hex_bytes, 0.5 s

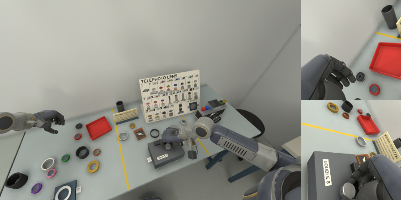R 91 609 271, 0 100 0, -96 0 29, 13, tips 13 27 125, 16 66 125, 7 45 69, -10 42 62, -22 41 56. L -444 510 321, 0 100 1, -6 1 -100, 31, tips 15 -24 124, 21 -69 125, 4 -70 125, -12 -70 122, -28 -72 110. Base. Camera 702, 0 71 71, 100 0 0

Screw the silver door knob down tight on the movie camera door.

800800800800800800CE17547148318668E0833800800800800800800800800800800800800800800800AD5800800800800800800800800800800800800800800800800800800
